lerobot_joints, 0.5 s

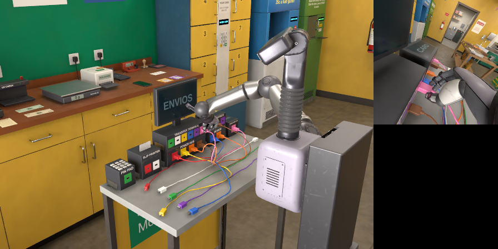R joints 124 32 36 84 78 80 -26, 603 -298 970, 43 -13 -89, -17 -98 6, 13, tips 12 26 104, 20 52 106, 5 50 105, -8 34 50. Torso joints 742. Base. Camera -410 949 1617, 63 -69 -36, -74 -67 -1
{"j1.pos": 123.8, "j2.pos": 32.1, "j3.pos": 36.4, "j4.pos": 84.5, "j5.pos": 78.1, "j6.pos": 79.8, "j7.pos": -25.9, "grip.pos": 16, "thumb_x.pos": 12.3, "thumb_y.pos": 25.7, "thumb_z.pos": 104.2, "index_x.pos": 20.1, "index_y.pos": 52.4, "index_z.pos": 105.6, "middle_x.pos": 4.9, "middle_y.pos": 49.7, "middle_z.pos": 104.8, "ring_x.pos": -8.2, "ring_y.pos": 34.4, "ring_z.pos": 49.9, "t1.pos": 742.2, "forward.pos": 0.0, "left.pos": 0.0, "turn_left.pos": 0.0}

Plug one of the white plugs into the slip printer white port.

{"j1.pos": 127.3, "j2.pos": 34.0, "j3.pos": 36.1, "j4.pos": 88.3, "j5.pos": 78.3, "j6.pos": 81.2, "j7.pos": -26.2, "grip.pos": 34, "thumb_x.pos": 12.2, "thumb_y.pos": 18.7, "thumb_z.pos": 104.2, "index_x.pos": 20.1, "index_y.pos": 59.4, "index_z.pos": 104.5, "middle_x.pos": 4.8, "middle_y.pos": 58.9, "middle_z.pos": 105.1, "ring_x.pos": -8.2, "ring_y.pos": 34.1, "ring_z.pos": 56.0, "t1.pos": 742.3, "forward.pos": -0.2, "left.pos": 0.0, "turn_left.pos": 0.0}
